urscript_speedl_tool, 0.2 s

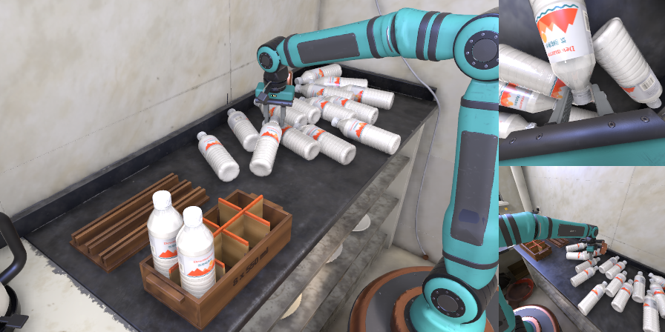R 84 599 1162, 3 99 14, -97 0 23, 38. Camera 676, 0 55 83, 100 -1 0

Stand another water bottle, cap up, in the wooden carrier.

speedl(in_tool([0.001, 0.000, 0.002, 0.00, 0.00, 0.00]), a=5)
rq_move(193)
